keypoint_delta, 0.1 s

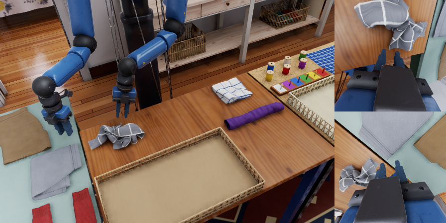R -473 779 714, 2 100 -7, -97 4 22, 29. L -260 807 827, -25 93 -25, -94 -30 -16, 25. Base. Camera 872, -5 70 72, 100 7 0

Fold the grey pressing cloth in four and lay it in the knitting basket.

R500500500 L505510501495495495485496493 B500500500
